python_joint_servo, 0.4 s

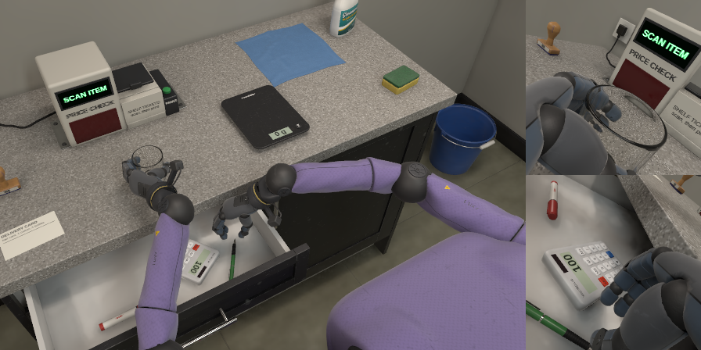R joints 115 -17 -89 51 90 -51 14, 611 227 837, -4 11 -99, 56 83 7, 25, tips 17 20 105, 26 60 107, 7 60 107. L joints 101 55 -66 93 34 -55 127, 785 347 975, 77 -50 -39, -55 -84 0, 55, tips 16 -3 106, 26 -74 107, 7 -74 107. Torso joints 117. Camera 3 504 1790, 57 -34 -75, -50 -87 1
right.servo_j([2.001, -0.290, -1.562, 0.883, 1.578, -0.897, 0.247])
right.gripper.move(0.025)
right.move_thumb(0.017, 0.020, 0.105)
right.move_index(0.026, 0.060, 0.107)
right.move_middle(0.007, 0.060, 0.107)
left.servo_j([1.768, 0.960, -1.157, 1.617, 0.600, -0.951, 2.222])
left.gripper.move(0.055)
left.move_thumb(0.016, -0.003, 0.106)
left.move_index(0.026, -0.074, 0.107)
left.move_middle(0.007, -0.074, 0.107)
torso.move(0.117)

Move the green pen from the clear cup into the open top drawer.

right.servo_j([2.170, -0.282, -1.463, 0.843, 1.690, -1.044, 0.212])
right.gripper.move(0.039)
right.move_thumb(0.017, 0.009, 0.105)
right.move_index(0.026, 0.072, 0.107)
right.move_middle(0.007, 0.072, 0.107)
left.servo_j([1.727, 0.965, -1.161, 1.628, 0.558, -0.930, 2.259])
left.gripper.move(0.040)
left.move_thumb(0.017, -0.016, 0.107)
left.move_index(0.026, -0.062, 0.105)
left.move_middle(0.007, -0.068, 0.106)
torso.move(0.118)
